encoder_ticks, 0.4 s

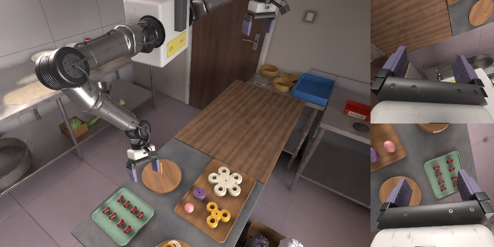R joints 4 99 -71 129 4 -53 -75, 215 -540 1035, 33 -39 -86, -39 -89 25, 94. L joints 114 16 -86 96 -66 96 40, 449 -8 1462, 0 -2 -100, -68 -74 2, 94. Torso joints 571. Base. Camera 563 -977 1740, -30 71 -64, 91 41 3
2093,3178,1244,3513,2093,1450,1200,94,3343,2235,1068,3141,1299,3144,2498,94,571,0,0,2048

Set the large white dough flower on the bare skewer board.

2045,3111,1171,3529,1826,1436,1261,94,3343,2235,1068,3141,1298,3144,2498,94,571,0,0,2048
